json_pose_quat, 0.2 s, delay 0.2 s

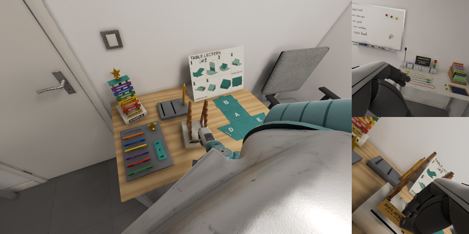R 256 -366 899, 25 -25 -94, 78 -52 35, 0, tips 15 39 124, 21 53 125, 4 54 125. L 381 484 1344, 75 14 -64, 15 -99 -4, 96, tips 15 12 123, 21 -106 124, 4 -106 125. Base. Head -42 51. Camera 90 -51 1478, 47 -42 -77, -67 -75 0
{"right": {"position": [0.256, -0.366, 0.899], "rotation": [0.170, 0.870, 0.460, 0.055], "gripper": 0.000, "thumb": [0.015, 0.039, 0.124], "index": [0.021, 0.053, 0.125], "middle": [0.004, 0.054, 0.125]}, "left": {"position": [0.381, 0.484, 1.344], "rotation": [0.051, -0.905, -0.061, -0.418], "gripper": 0.096, "thumb": [0.015, 0.012, 0.123], "index": [0.021, -0.106, 0.124], "middle": [0.004, -0.106, 0.125]}, "base": [0.000, 0.000, 0.000], "head": [-0.729, 0.887]}

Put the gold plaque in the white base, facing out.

{"right": {"position": [0.258, -0.370, 0.888], "rotation": [0.170, 0.871, 0.458, 0.050], "thumb": [0.016, 0.049, 0.121], "index": [0.020, 0.046, 0.122], "middle": [0.004, 0.051, 0.123]}}
